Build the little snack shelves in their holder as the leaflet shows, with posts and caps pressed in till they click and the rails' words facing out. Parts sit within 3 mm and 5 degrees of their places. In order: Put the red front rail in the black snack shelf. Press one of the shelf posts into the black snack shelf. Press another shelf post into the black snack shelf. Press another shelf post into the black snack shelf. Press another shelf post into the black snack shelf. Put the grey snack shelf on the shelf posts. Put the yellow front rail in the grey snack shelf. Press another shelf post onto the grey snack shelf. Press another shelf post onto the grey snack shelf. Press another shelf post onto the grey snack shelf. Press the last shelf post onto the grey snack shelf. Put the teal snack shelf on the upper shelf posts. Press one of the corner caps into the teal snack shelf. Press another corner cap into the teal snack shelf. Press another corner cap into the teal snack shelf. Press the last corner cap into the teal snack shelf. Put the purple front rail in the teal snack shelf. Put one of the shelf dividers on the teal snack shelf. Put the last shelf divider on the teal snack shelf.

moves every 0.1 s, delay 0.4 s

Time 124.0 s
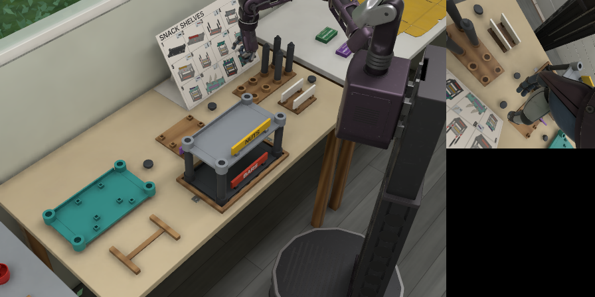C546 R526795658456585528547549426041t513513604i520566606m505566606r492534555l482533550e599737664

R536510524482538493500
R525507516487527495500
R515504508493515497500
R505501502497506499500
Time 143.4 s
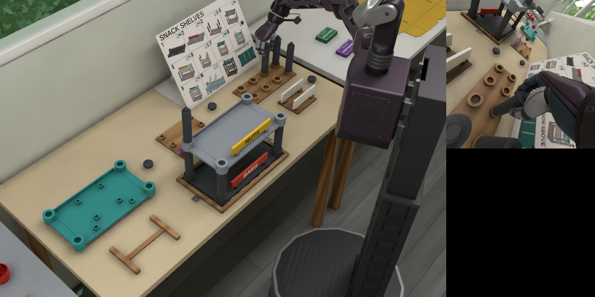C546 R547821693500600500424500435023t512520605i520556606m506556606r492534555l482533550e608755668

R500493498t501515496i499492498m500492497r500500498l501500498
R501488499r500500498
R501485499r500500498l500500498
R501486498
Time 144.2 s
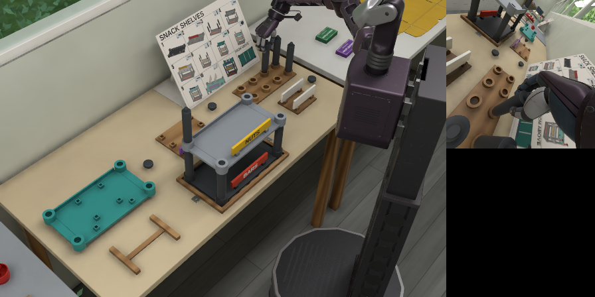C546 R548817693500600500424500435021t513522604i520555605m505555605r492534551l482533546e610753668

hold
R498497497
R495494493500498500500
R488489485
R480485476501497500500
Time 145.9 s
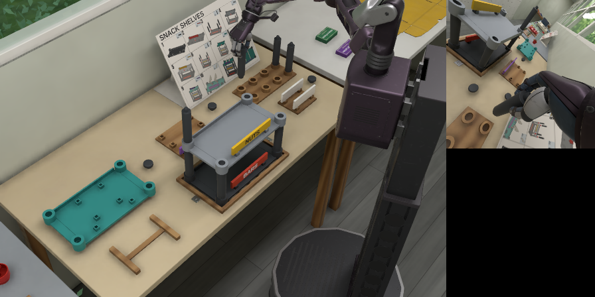C546 R520796653500600500433500426021t513522604i520555605m505555605r492534548l482534544e598740665

R482483446499496501500
R484483446500496500500
R485484444500496500500
R486485444500495500500
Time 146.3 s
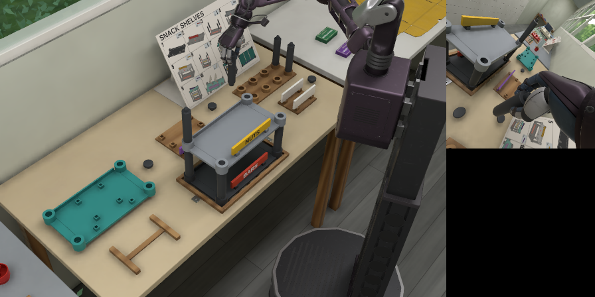C546 R512790633500600500438500422021t512522604i520555605m505555605r492535547l482535543e589735660

R488486444500495501500
R490486444500495501500
R492486442499496500500
R493487442499496500500e477481469
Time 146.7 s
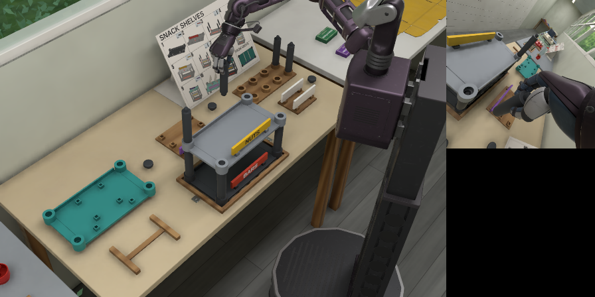C546 R505784612500600500442500418021t512522604i520555605m505555605r492535547l482535543e578729653

R495488441499496500500
R496489441500496501500
R498490442500496500500
R500491442500496500500
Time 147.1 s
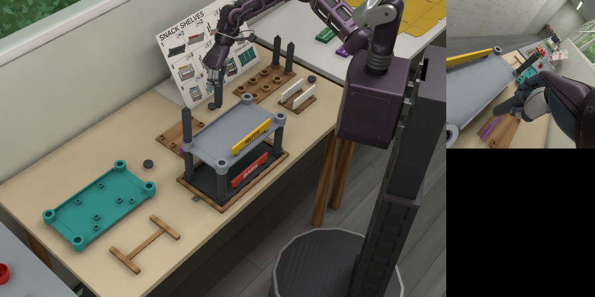C546 R502778590500600499448500415021t512522604i520555605m505555605r492535547l482535543e569723642

R502492441500496500500
R504494441500496501500
R505494441499496501500
R508496443499496500500
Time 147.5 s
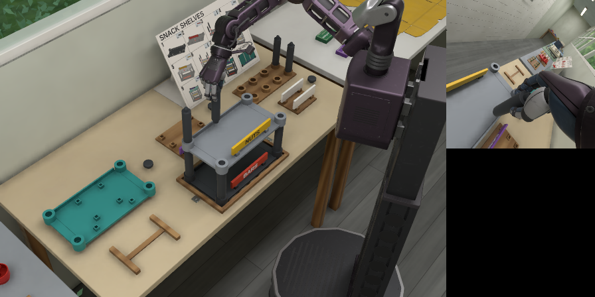C546 R500775567500600500452500412021t512522604i520555605m505555605r492535547l482535543e561717628

R509499447499496500500
R509502457500497500500e491503473
R507503469500497501500e491507483
R505504481e493509492
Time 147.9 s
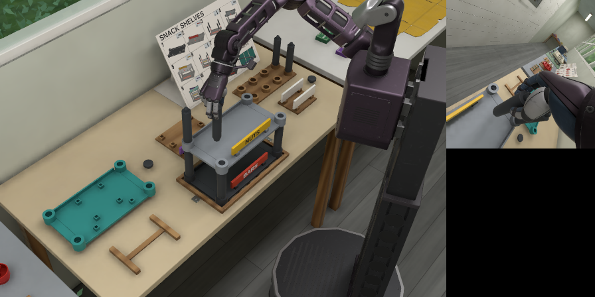C546 R502773545500600499457499410021t512522604i520555605m505555605r492535547l482535543e555714613

R503504491e495508498
R502504496500499500500
R501502499
Re497505503
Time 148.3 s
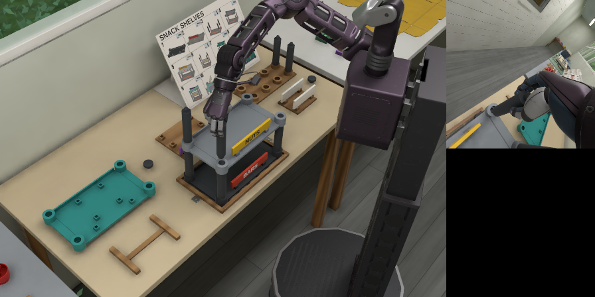C546 R504774531500600499461499408021t512522604i520555605m505555605r492535547l482535543e552715605

R501501499
hold
hold
hold
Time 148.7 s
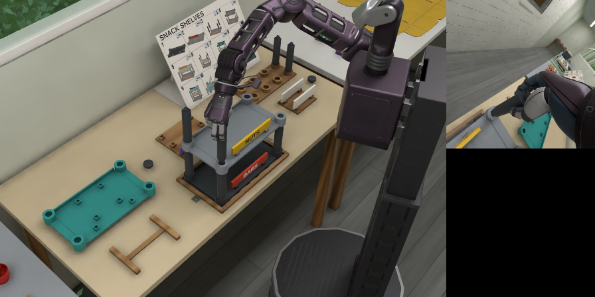C546 R505775531500600499462500408021t512522604i520555605m505555605r492535547l482535543e551717605

hold
hold
R501499500
hold
R501500500
hold
Rt502515496i498492498r499501500
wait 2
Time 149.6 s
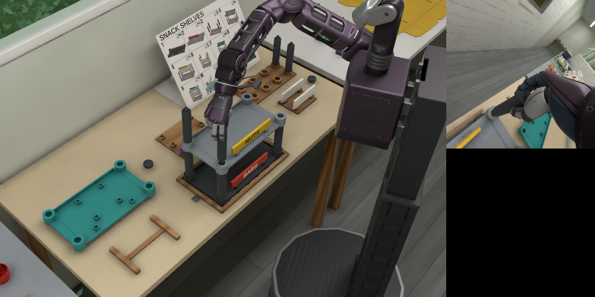C546 R505775531500600499462499408021t512522604i520555605m505555605r492535547l482535543e550718606

R501503500
R500506500500500499500
R500508500
R500507499e497508502
R501504499e498507503
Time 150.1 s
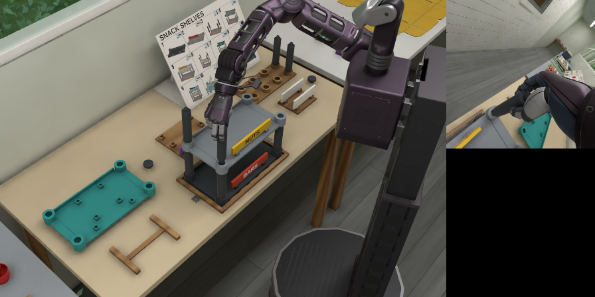C546 R505775531500600499462499408021t512521604i520556605m505555605r491536547l482535543e550718606

Re499504502
hold
R501500499
hold
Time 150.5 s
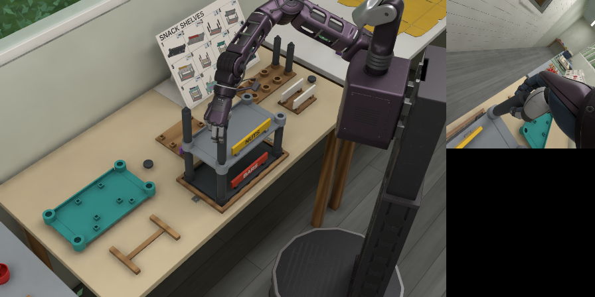C546 R505778531501600499462500408021t512521604i520556605m505555605r491536547l482535543e549721606

hold
R501503499t501518495i499490497m500491497
R501506499t503527490i498485495m500487495
R501509499t503529489m500486495
R501510500t503529488i498484494m499485494e497508502
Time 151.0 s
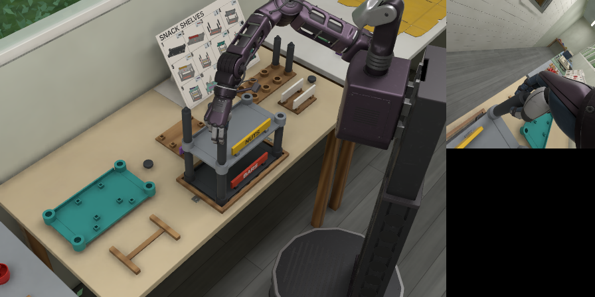C546 R505778531501600499462500408021t512521604i520556605m505555605r491536547l482535543e549721606

R501510500m499486494
R501513500
hold
R500510500i498486496m499484494
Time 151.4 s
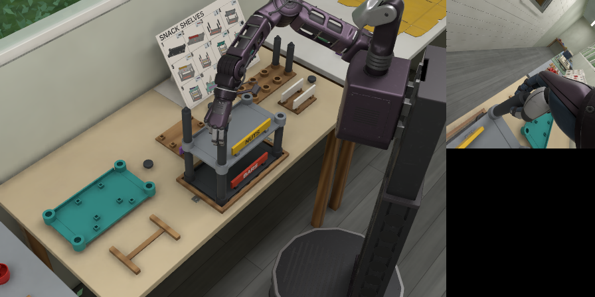C546 R505780531501600499462499408021t512522604i520555605m506555605r491536547l482535543e549722606

R500504500
R500498500
R500496500
R500496500
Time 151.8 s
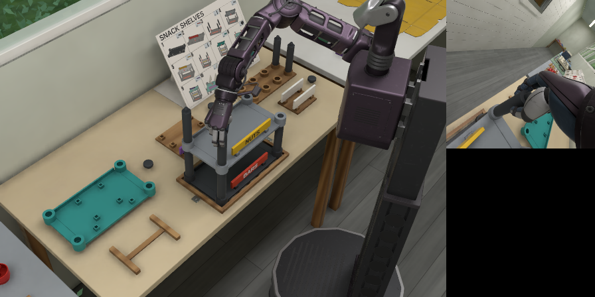C546 R505781531500600498461498408020t512522604i520554605m505555605r491536547l482535543e548723607

R501496500
hold
hold
hold
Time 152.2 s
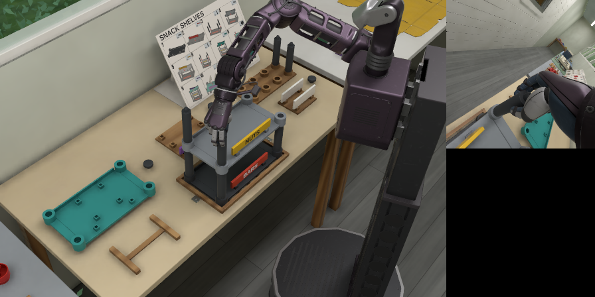C546 R505780531501600499462500408020t512522604i521554605m505555606r491536547l482535543e549723607

R501499499
R501500499t503523493i498489497m500488495
R501501499t501508498i499496499m500496498
Rt500499500i500501500m500501500
Rt500497500i500503500m500503500
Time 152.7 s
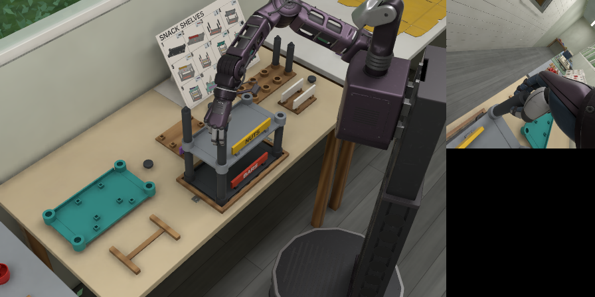C546 R505780531501600499462500408020t512522604i521554605m505555606r491536547l482535543e549723607

Rt500496500i500505500m500505500
R501499500t500494500i499508499m500508499r500499504l500500502
Rt500497500i499505499m500505499r500499503l500499503
Rr500498506l501498505
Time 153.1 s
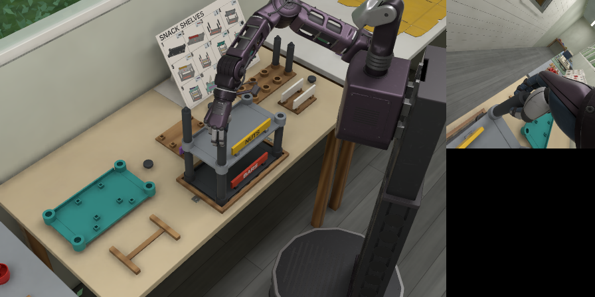C546 R505780531501600499462500408025t512520604i521556606m505557606r491536547l482535543e549723607

R501499499t500501500r500500503l500499503
R501494499m500499500r500500503
R501486499t500497500i500503500m500503500l500500501
R501474500r500500502l501500501
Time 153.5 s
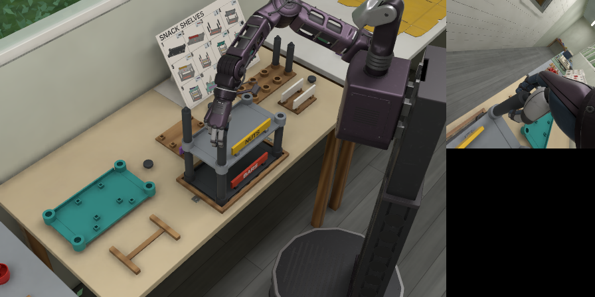C546 R505780531501600499462500408035t512515604i520563605m505563605r491535551l482533546e549723607

R503465501500499500500l501500501
R507462507500497500500l501500501
R512466512500495500500r500499501l500500501
R513474514l500500501
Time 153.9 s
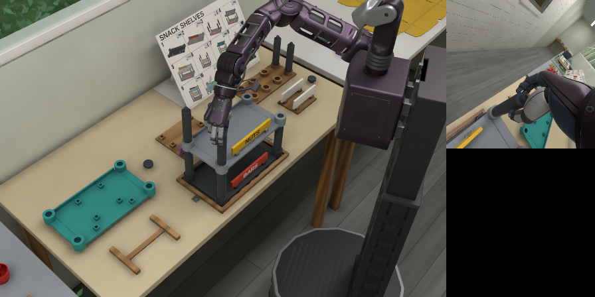C546 R505775531501600499462500408038t512514604i520565605m505565605r491535554l482533548e550721607

R510483511500497500500l500500501
R506492505
hold
hold
